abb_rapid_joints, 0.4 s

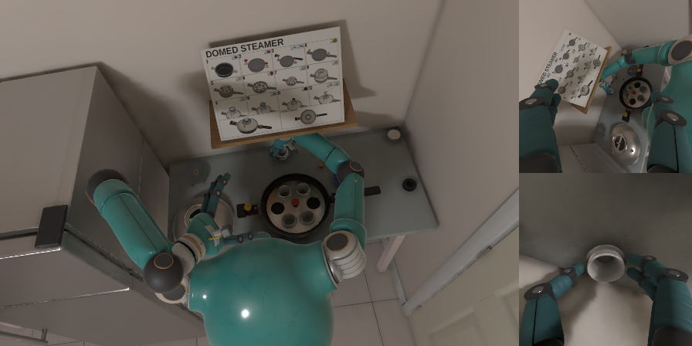R joints 78 37 -48 71 -113 88 103, 612 -129 893, 16 11 -98, -50 86 2, 62, tips 0 -40 146, 12 39 146, -12 39 147. L joints 158 49 -23 118 -68 109 -47, 103 10 1434, 70 -55 -45, -67 -29 -68, 126, tips 0 75 145, 12 -74 147, -12 -74 147. Torso joints 466. Base. Camera -279 -93 2178, 53 5 -85, -11 -99 -12
T_ROB_R: MoveAbsJ [77.7,37.1,-48.3,70.7,-113.0,87.8,102.8], vmax, fine, tool0;
T_ROB_R: g_MoveTo 61.8;
T_ROB_R: Set_thumb [0.0,-40.0,145.7];
T_ROB_R: Set_index [11.5,38.7,146.4];
T_ROB_R: Set_middle [-11.5,39.1,146.9];
T_ROB_L: MoveAbsJ [157.9,48.9,-23.4,118.5,-67.8,108.9,-47.5], vmax, fine, tool0;
T_ROB_L: g_MoveTo 126.1;
T_ROB_L: Set_thumb [0.0,75.1,145.4];
T_ROB_L: Set_index [11.5,-74.1,146.5];
T_ROB_L: Set_middle [-11.5,-74.1,146.5];
Set_torso [465.6];
Set_base [0.0,0.0,0.0];

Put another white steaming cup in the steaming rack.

T_ROB_R: MoveAbsJ [77.7,37.1,-48.3,70.8,-113.0,87.7,102.8], vmax, fine, tool0;
T_ROB_R: g_MoveTo 47.1;
T_ROB_R: Set_thumb [0.0,-31.8,145.7];
T_ROB_R: Set_index [11.5,30.7,146.4];
T_ROB_R: Set_middle [-11.5,31.0,146.9];
Set_base [0.0,0.1,0.0];
